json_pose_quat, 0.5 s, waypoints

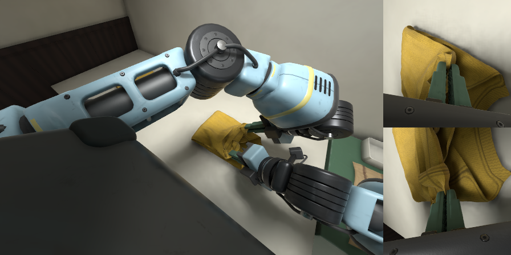R 422 45 48, 30 64 -71, 0 -74 -67, 3. L 557 49 47, 5 66 -75, -2 -75 -66, 6. Base. Head 38 53. Camera 201 45 427, 48 37 -80, 61 -79 0
{"right": {"position": [0.422, 0.045, 0.048], "rotation": [0.356, -0.922, 0.054, -0.139], "gripper": 0.003}, "left": {"position": [0.557, 0.049, 0.047], "rotation": [0.355, -0.934, 0.021, -0.020], "gripper": 0.006}, "base": [0.000, 0.000, 0.000], "head": [0.659, 0.926]}

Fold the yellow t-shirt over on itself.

{"right": {"position": [0.422, 0.044, 0.049], "rotation": [0.357, -0.922, 0.050, -0.138], "gripper": 0.022}, "left": {"position": [0.556, 0.048, 0.048], "rotation": [0.355, -0.934, 0.016, -0.018], "gripper": 0.022}}
